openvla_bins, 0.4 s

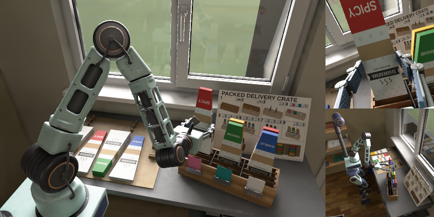R 147 65 935, 45 -25 86, 89 25 -39, 74. Base. Camera 846, -1 -84 -55

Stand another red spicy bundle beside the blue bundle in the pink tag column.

134 125 141 134 129 126 131 128 128 128
